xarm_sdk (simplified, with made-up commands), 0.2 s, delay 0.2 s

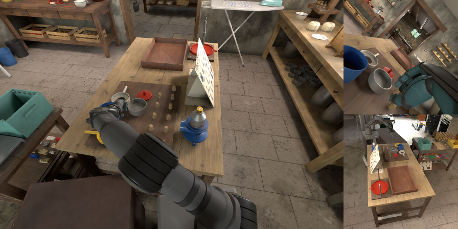R 534 330 192, 31 -7 -95, 93 -20 31, 16, tips 12 25 105, 18 53 106, 4 53 105. Base. Head -6 49. Camera 17 152 740, 66 -7 -75, -10 -99 0
arm.set_servo_cartesian([534.4, 330.5, 191.8, 161.7, 0.2, 77.6])
arm.set_gripper_position(164)
arm.move_thumb(12.3, 25.2, 104.6)
arm.move_index(17.6, 53.4, 105.5)
arm.move_middle(3.8, 53.1, 105.0)
base.move(0.0, 0.0, 0.0)
head.move(-5.8, 48.8)

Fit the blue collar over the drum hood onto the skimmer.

arm.set_servo_cartesian([582.8, 402.2, 162.0, 156.2, -0.1, 97.3])
arm.set_gripper_position(165)
arm.move_thumb(12.2, 25.2, 104.6)
arm.move_index(17.6, 53.6, 105.6)
arm.move_middle(3.8, 53.3, 105.1)
base.move(0.1, 0.1, 0.0)
